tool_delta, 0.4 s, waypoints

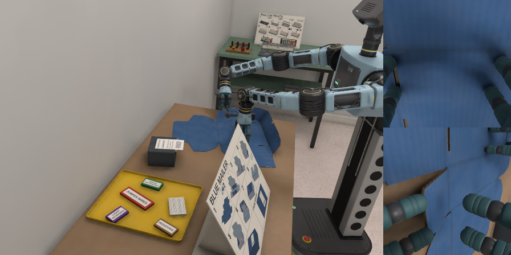R 206 753 1532, -1 67 -74, -1 -74 -67, 28, tips 19 -24 108, 19 21 108, -19 20 108, -19 -21 108. L 268 779 1318, 0 100 1, -1 -1 100, 100, tips 18 57 132, 19 -60 130, -19 -60 130, -19 52 131. Base. Camera 795, 2 49 87, 100 -4 0

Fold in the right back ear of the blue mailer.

R499551513496500500506t500498503i500504502m500504502r500494503 L500500511501499501497t500500500i500504501m500503501r500505500 B500500500
